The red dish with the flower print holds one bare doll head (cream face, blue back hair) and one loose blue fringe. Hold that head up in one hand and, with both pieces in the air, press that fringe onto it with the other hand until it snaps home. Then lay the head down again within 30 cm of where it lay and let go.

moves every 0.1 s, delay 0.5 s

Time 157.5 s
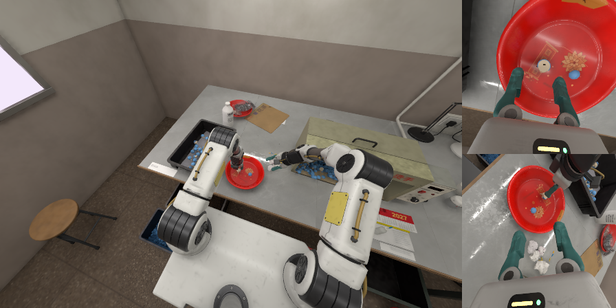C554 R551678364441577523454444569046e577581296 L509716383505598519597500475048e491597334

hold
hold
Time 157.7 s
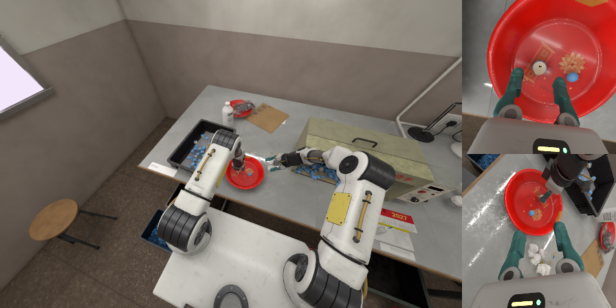C554 R550679364439575526457442569046e580583296 L510718383505598520597500475048e493600333

R499499498 L499498499
hold
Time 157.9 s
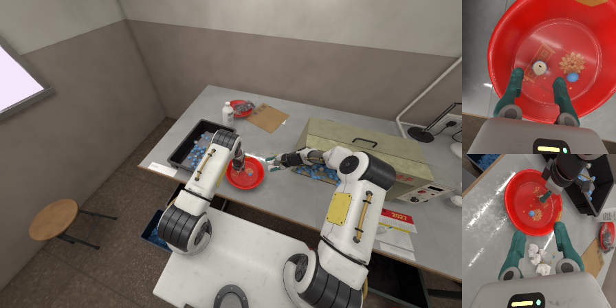C554 R550679364439575526457442569046e580583296 L511718383505598520597500475048e494600333

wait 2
R495504499500504507500 L501509501500503500500
R491509499500509514500 L503518503500505500500
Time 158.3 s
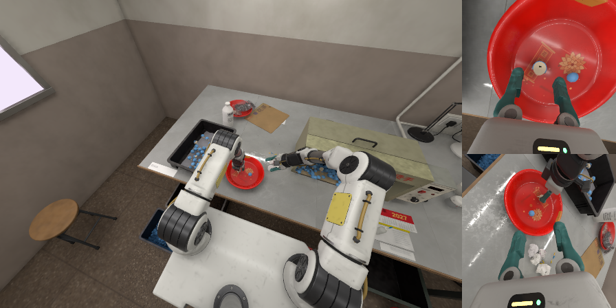C554 R550679364439575526457442569046e580583295 L510718383505598520597500475048e493600333

R489513498501512518500 L503522504500505500500
R490512498501512517500 L503519503500503500500
